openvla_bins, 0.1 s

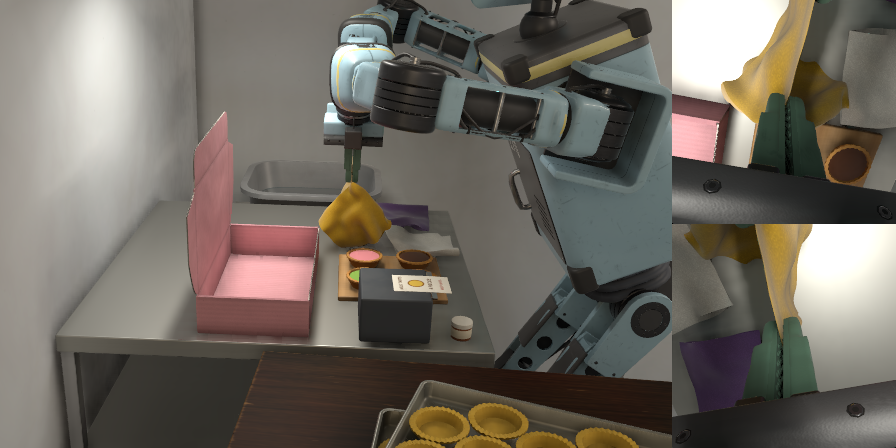R 33 -125 1565, -4 99 17, -100 -5 2, 2. L 31 -95 1486, -2 86 52, 100 4 -2, 2. Base. Camera 580, 3 -94 -35

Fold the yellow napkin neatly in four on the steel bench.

128 124 127 128 128 128 0 128 124 127 128 128 128 1 128 128 128
